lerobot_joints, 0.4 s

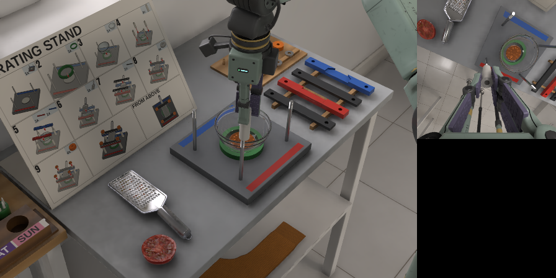R joints 12 116 -65 114 -56 100 69, 445 302 206, 0 0 -100, 67 -74 0, 17. Torso joints 583. Base. Camera -204 772 882, 63 -38 -68, -51 -86 0
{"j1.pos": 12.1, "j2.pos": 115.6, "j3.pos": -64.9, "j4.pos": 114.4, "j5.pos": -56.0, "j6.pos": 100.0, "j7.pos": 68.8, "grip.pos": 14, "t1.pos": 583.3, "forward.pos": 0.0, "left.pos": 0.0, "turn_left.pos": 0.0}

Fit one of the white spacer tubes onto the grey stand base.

{"j1.pos": 11.9, "j2.pos": 115.2, "j3.pos": -65.7, "j4.pos": 114.8, "j5.pos": -56.8, "j6.pos": 99.4, "j7.pos": 68.8, "grip.pos": 0, "t1.pos": 583.3, "forward.pos": -0.2, "left.pos": 0.2, "turn_left.pos": 0.0}
